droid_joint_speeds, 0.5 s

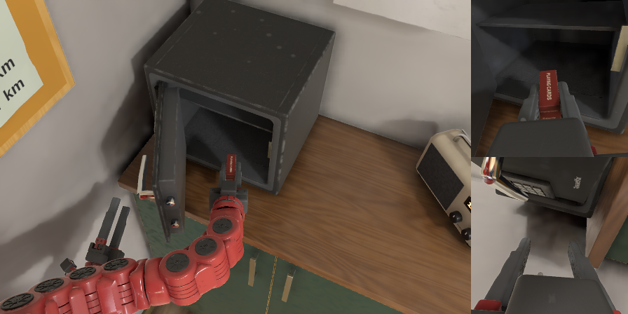R joints 84 -9 -11 -6 -103 22 42, 505 289 68, 91 36 22, 25 -4 -97, 48. L joints -59 5 24 19 -25 -28 81, 717 122 118, 81 51 -29, 53 -85 0, 21. Torso joints 791. Camera 206 -237 975, 50 34 -79, 57 -82 0

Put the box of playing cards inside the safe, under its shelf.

[0.00, 0.00, 0.00, 0.00, 0.00, 0.00, 0.00, 0.40, -0.03, 0.21, 0.02, -0.32, -0.28, 0.31, 0.07, 0.82, 0.000]
